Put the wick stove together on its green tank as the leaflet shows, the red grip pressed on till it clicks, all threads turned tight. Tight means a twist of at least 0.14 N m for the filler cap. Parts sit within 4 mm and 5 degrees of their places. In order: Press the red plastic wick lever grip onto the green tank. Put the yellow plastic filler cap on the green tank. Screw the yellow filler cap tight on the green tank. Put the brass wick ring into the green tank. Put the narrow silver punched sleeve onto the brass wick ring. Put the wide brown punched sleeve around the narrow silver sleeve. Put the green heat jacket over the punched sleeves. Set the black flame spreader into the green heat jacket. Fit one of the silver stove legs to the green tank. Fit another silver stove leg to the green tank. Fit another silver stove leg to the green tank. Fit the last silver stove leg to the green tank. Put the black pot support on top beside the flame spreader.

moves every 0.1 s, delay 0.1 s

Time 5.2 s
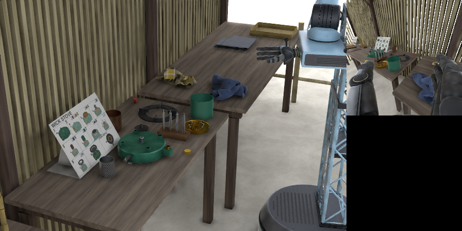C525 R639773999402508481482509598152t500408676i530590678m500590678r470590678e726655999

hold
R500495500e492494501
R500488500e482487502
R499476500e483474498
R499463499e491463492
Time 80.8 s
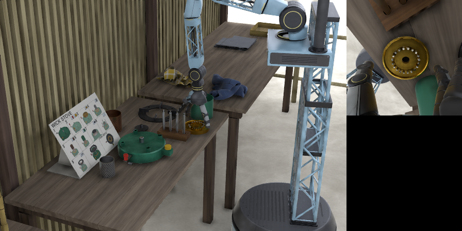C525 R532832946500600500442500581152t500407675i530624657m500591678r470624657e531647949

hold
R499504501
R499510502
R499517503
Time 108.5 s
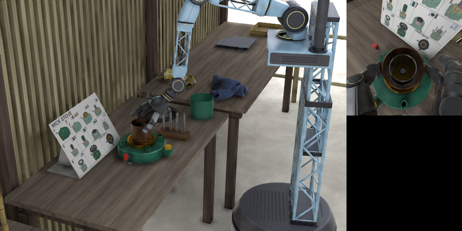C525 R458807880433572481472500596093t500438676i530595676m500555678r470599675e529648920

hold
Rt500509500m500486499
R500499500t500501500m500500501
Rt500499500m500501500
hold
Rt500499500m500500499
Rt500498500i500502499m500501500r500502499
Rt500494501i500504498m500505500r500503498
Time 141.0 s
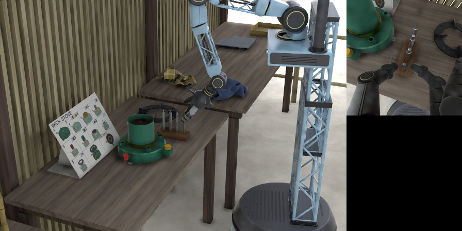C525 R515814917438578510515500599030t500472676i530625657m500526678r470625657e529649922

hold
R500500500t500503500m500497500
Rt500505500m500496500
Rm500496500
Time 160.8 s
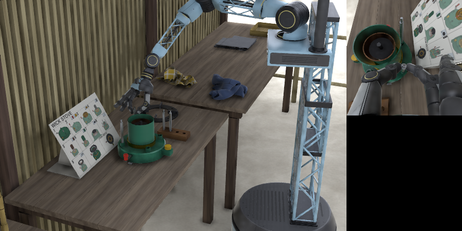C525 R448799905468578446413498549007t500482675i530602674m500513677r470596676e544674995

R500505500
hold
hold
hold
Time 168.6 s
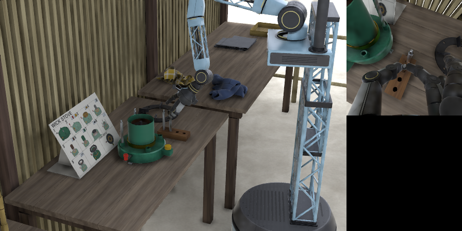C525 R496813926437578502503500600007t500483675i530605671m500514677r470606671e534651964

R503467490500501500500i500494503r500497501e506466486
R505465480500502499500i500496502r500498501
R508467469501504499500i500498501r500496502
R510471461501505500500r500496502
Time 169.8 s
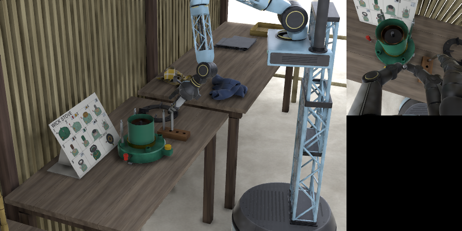C525 R497786883439578513519498598007t500483675i530595676m500514677r470596676e536628923

R466507460501505500500
R463509463501505500500
R461509467500505500500
R461509471500505500500
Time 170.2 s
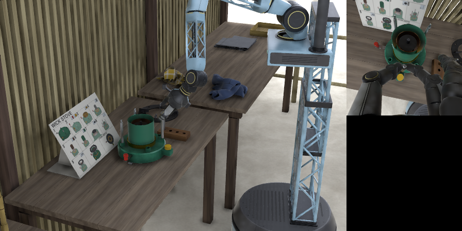C525 R483789866441579519527496596007t500483675i530595676m500514677r470595677e535634909

R467508477500504500500
R477506484
R487503492500501501500
R494500498
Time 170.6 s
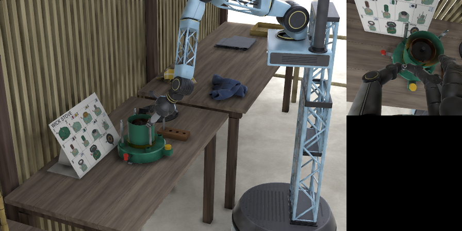C525 R469793856443579523532496595007t500483675i530595676m500514677r470594677e533643902

hold
R500500500
hold
hold
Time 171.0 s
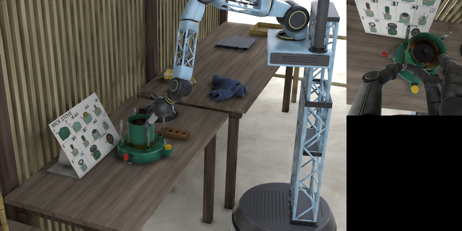C525 R468793855443578523533496594007t500483675i530595676m500514677r470594677e533644901

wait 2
R500500500
R498502499
R498504498
R499505499
R500505500
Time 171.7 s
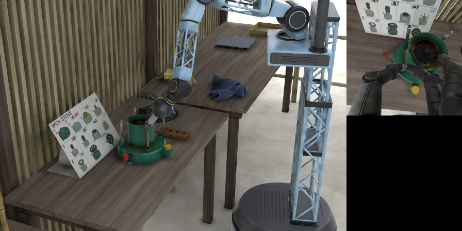C525 R467794854443578523533496594007t500483675i530595676m500514677r470594677e533646901

R500505500
R500505500
R501506500
R501506501
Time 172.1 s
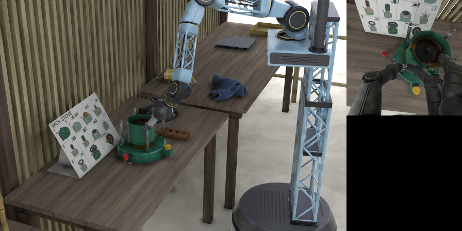C525 R467796854442578523533496594007t500483675i530595676m500514677r470594677e532648900

R500506501
R500505501
R500505500
R500505500
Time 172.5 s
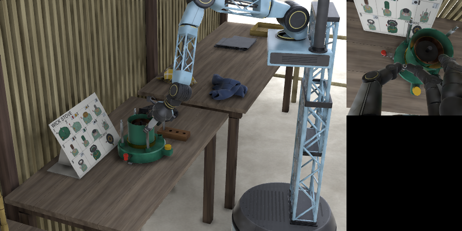C525 R467799854443578523533496594007t500483675i530595676m500514677r470594677e532650900

R500504500
hold
hold
Rt500515493m500474487
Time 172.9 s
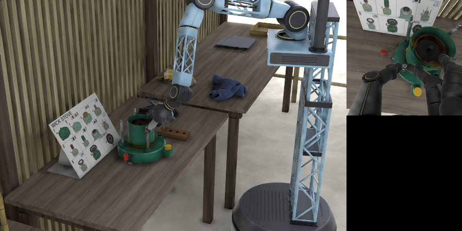C525 R467800854442578523533496594007t500483675i530595676m500514677r470594677e532651899

R500499500t500505498m500491496
Rt500499500m500500501
Rm500501500
Rt500499500
Rm500500499
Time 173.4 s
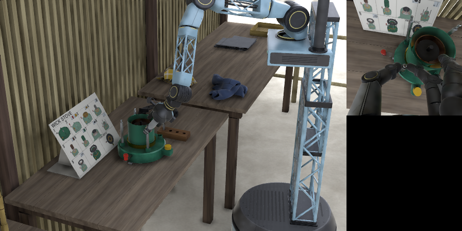C525 R467800854442578523533496594011t500482675i530595676m500516678r470594677e532651899

Rt500497500m500502499
Rt500492500i500510495m500508499r500510495
Rt500490501i500519490m500510500r500517491
Rt500493501i500523486m500507501r500519489
Rt500498501m500503501r500516489
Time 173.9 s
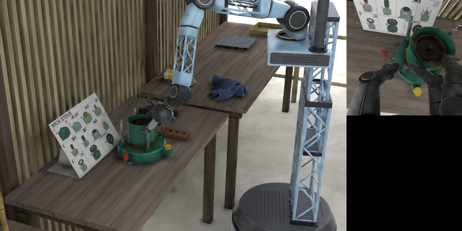C525 R467800854442578523533496594026t500474675i530608670m500524677r470606671e532651899

R500499500i500511491r500513490
R500495500i500508493r500511491
R500489501i500509492
R501477502i500505496
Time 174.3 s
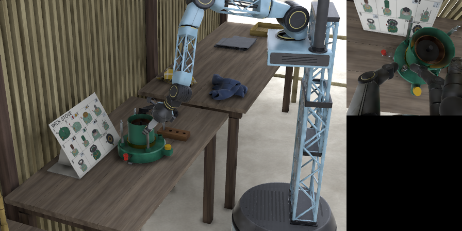C525 R467799854442578523533496594028t500474676i530619662m500525678r470622659e532650899

R501467505500499500500t500498500i500505496m500501500r500502498
R505467515500498500500i500504496e506468520
R508474528500497500500i500502498
R512485542499495500500i500502498
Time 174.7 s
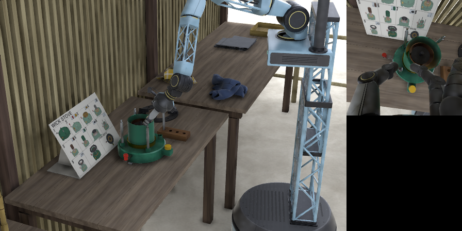C525 R469787858442578522531496595030t500472676i530623659m500526678r470624657e534640904

R514493550499494500500i500504496
R516499555499494500500i500504496
R516501555499495500500
R517504554499495500500
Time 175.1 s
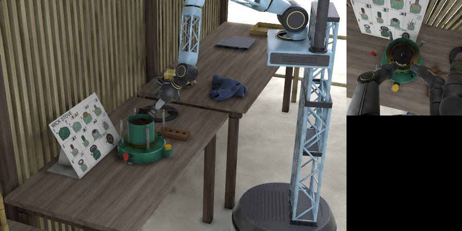C525 R474784879440578516523497597031t500472676i530622659m500526678r470624657e536630919

R516505554499494500500
R516509554500494500500
R516512554500494500500
R516517552499494500500e501512554
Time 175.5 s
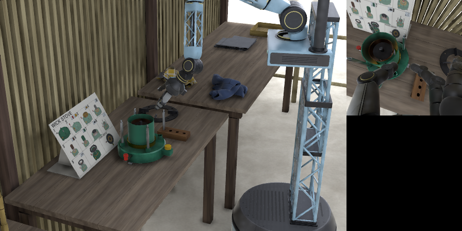C525 R481787901438578511514498599031t500472676i530622659m500526678r470624657e537627937

R515519550499494500500e503515558
R514522548499495500500e504519555
R513523544499495501500e504520547
R509518532499496501500e504516536
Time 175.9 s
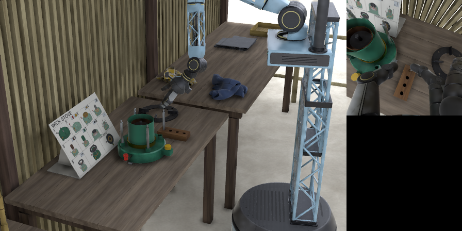C525 R487795922438578505506499600031t500472676i530622659m500526678r470624657e538633959

R506512520499497500500e504511524
R503505509
R502502503
hold
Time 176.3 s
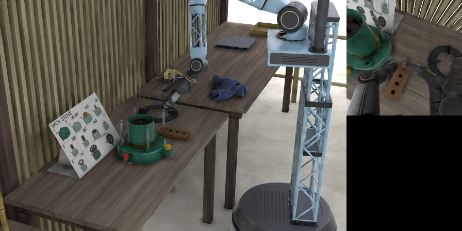C525 R490799929437578502502500600031t500472676i530622659m500526678r470625657e540638970

hold
hold
R499503500
R498508500
R497516500
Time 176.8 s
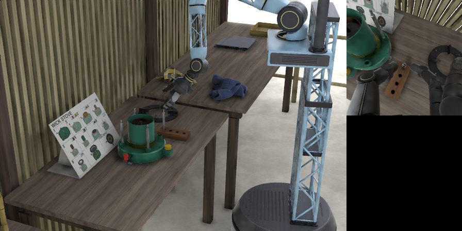C525 R490800930437578502503500600031t500472676i530622659m500526678r470625657e539639970

R496522501
R495525501
R495524501
R496518501
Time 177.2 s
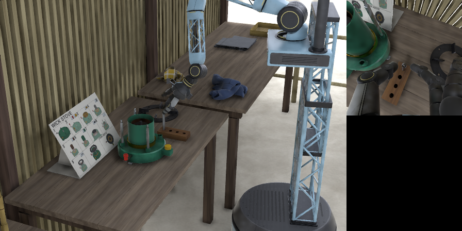C525 R488808930438578502503500600031t500472676i530622659m500526678r470625657e537647971

R498511500
R499504500
hold
hold
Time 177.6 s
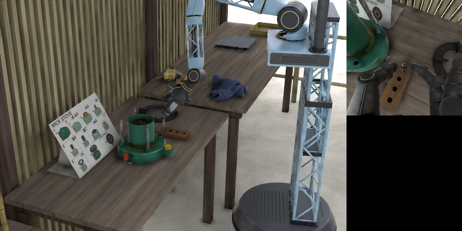C525 R487814930437578502503500600031t500472676i530622659m500526678r470625657e535653971

Rt500504500i500503497m500496500
Rt500506500m500495500
Rm500495500
Rt500506500i500503497m500495500
Rt500505500m500495500
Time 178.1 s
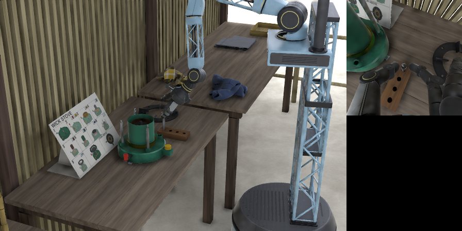C525 R487814930437578502503500600022t500477676i530621660m500521678r470625657e535653971

Rt500505500m500495500
Rt500505500m500495500
Rt500505500m500495500
Rt500501500m500499500
Rt500508496i500502498m500486494r500497503
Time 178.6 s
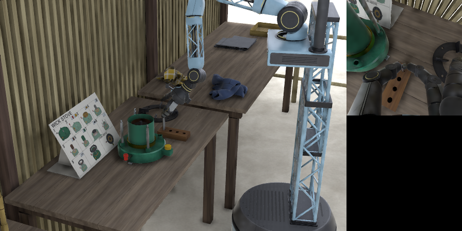C525 R487814930437578502503500600011t500482676i530621661m500516679r470625657e535653971

Rt500517492i500499501m500473487r500494505
Rt500523488i500495504m500465480r500493506
Rt500522489i500493505m500466481r500492506
Ri500492506m500466481r500492506
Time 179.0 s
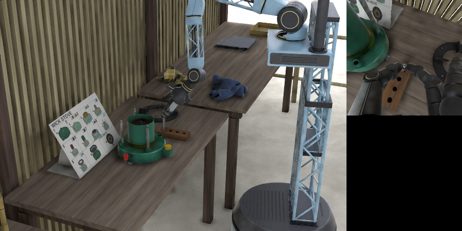C525 R487814930437578502503500600007t500484675i530618663m500515678r470620661e535653971

Ri500492506r500492506
Ri500492505r500492505
Ri500495503r500492505
R500498500i500498501r500492505
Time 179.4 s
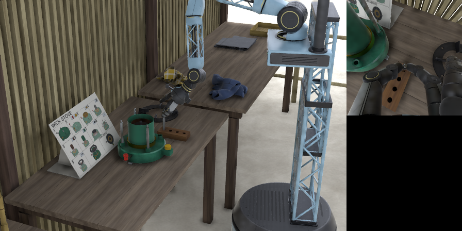C525 R487814930437578502503500600007t500484675i530609670m500514678r470611667e535653971

R500494500i500496502r500492505
R500485499i500495503r500492505
R500474497r500492504
R498466491500498500500i500496502
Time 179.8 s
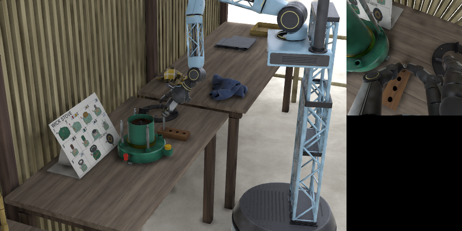C525 R487811930437578502503500600007t500484675i530604672m500514678r470601673e536650971

R496463481501496500500
R493466469501495500500t500521490r500497501
R491473458501494500500i500498501
R490482452501493499500
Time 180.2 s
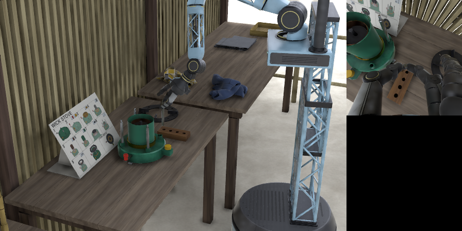C525 R485797922437578499498499600007t500484675i530600674m500514678r470596676e539636965

R490491450502492499500
R489496450502493500500
R490499450501493500500
R492500458501494500500
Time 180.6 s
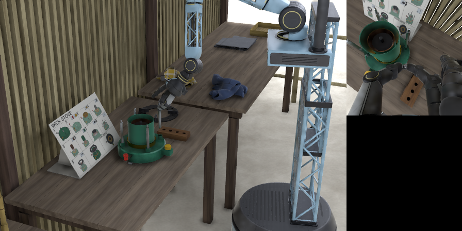C525 R481792902438578495488497599007t500484675i530598675m500514678r470594676e536632949

R494500472501496500500
R497500485500498500500
R498500494
hold
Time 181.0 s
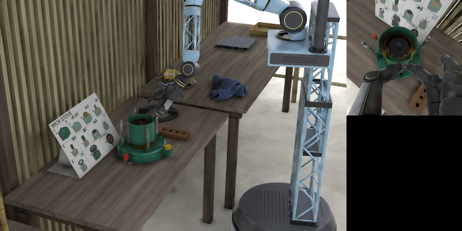C525 R478792888439578492481496598007t500484675i530598675m500514678r470594676e535632939

hold
hold
hold
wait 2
R502500500
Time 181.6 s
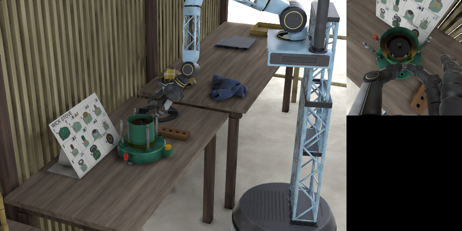C525 R478792888439578491481496598007t500484675i530598675m500514678r470594676e535633939

R504500501
R505501501
R505501501
R506502501
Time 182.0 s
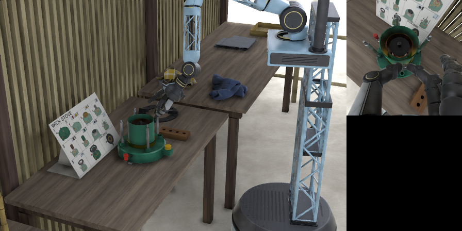C525 R479793888439578491481496598007t500484675i530598675m500514678r470594676e535633939

R506502501
R506502502
R505502502
R504503501
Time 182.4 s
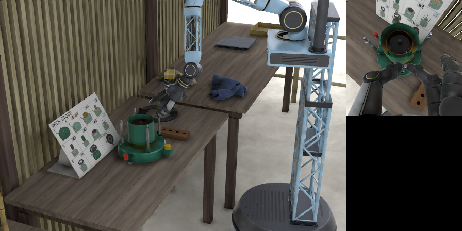C525 R481793889439578491481496598007t500484675i530598675m500514678r470594676e534633940

R502505500
R500506500
R500506500
R500505500
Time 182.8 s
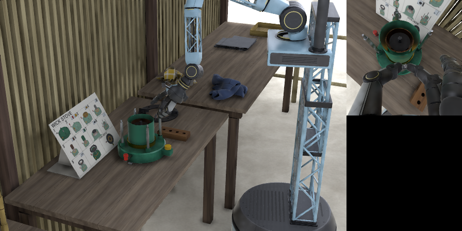C525 R482795889439578491481496598007t500484675i530598675m500514678r470594676e534635940

R501505500
R500505500
R500506501i500499500m500465480
R500506501
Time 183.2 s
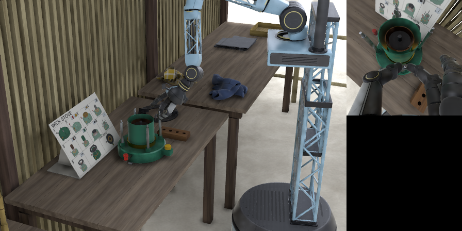C525 R482798889439578491481496598007t500484675i530598675m500514678r470594676e533638940

R501506500
R500505500t500521491i500497501
R500503500
hold
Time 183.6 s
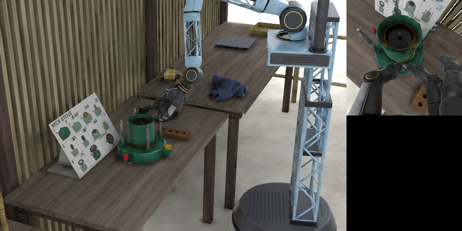C525 R482800889439578491481496598007t500484675i530597676m500514678r470594676e532640940

hold
Rt500512495m500479491
R500499500t500501499i500501500m500498499
Rt500499500m500501500
hold
Rt500499500
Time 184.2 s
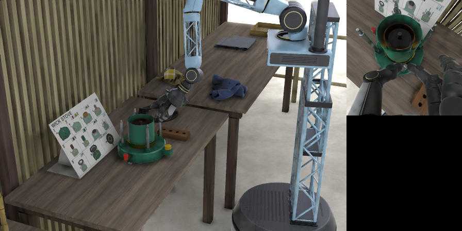C525 R482800889439578491481496598011t500483675i530596676m500517678r470594676e532640940

Ri500499500m500500499
Rt500495499m500503499
Rt500490500i500514492m500509500r500514493
Rt500486500i500519489m500512500r500517491
Rt500488501i500522486m500511501r500517491
Ri500517488m500507500r500516489
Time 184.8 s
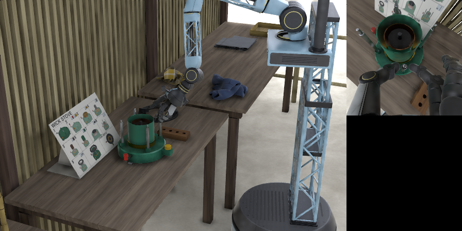C525 R482800889439578491481496598026t500475675i530605671m500524678r470604672e532640940

Rm500503500r500514489
R500497500i500507494r500511491
R500492500i500504497
R502484502i500503498
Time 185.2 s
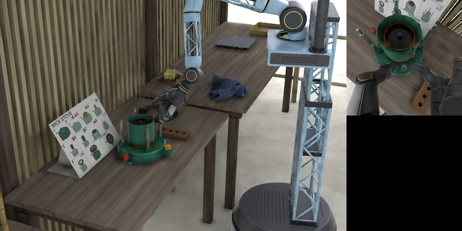C525 R482800889439578491481496598039t500468676i530622659m500530678r470621660e532640940

R504474504
R512474511500501499500t500496500m500504500r500501499
R522482521500502499500t500493500m500507500
R528495531500503499500t500490500m500510500
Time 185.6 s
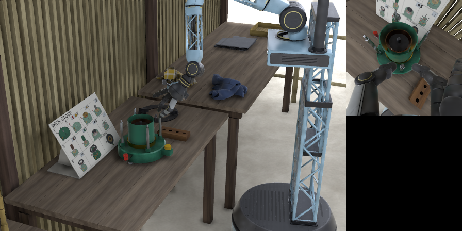C525 R484791891439579492482496598041t500467676i530625657m500531678r470624657e536631942

R528507540499504499500t500488500m500511500
R523514546499504499500t500488500m500512500e502510535
R517516550500504499500t500488500m500511500
R512516552500504499500
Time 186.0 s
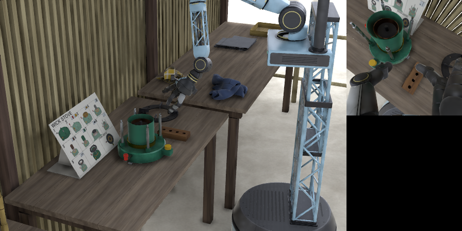C525 R495792907439579494487497599064t500456676i530625657m500543678r470625657e538631954

R508517554499504499500
R506517555499504499500
R505517554500504499500
R503516553500504500500
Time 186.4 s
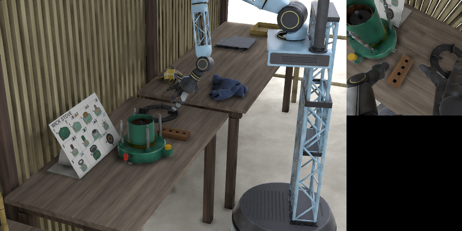C525 R500799929440580497493498600079t500448676i530625657m500550678r470625657e541636971

R502516554500504500500
R502516555499504499500
R500516554499504499500
R500516553500504499500
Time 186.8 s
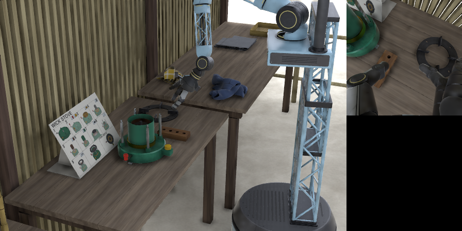C525 R501806952441581500498498600079t500448676i530625657m500550678r470625657e547641988

R498517553500504499500
R496517553500504499500
R495518553499505499500e515514526
R493518553499505499500e515515525
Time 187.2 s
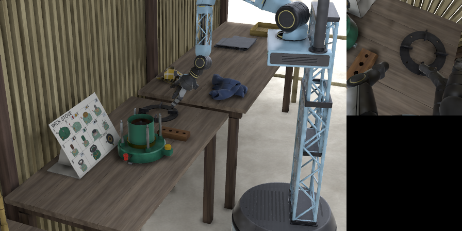C525 R500813974442582503504499600079t500448676i530625657m500550678r470625657e554647999

R490518552500504499500
R487519551500504499500
R484519549500504500500
R480520546500504500500
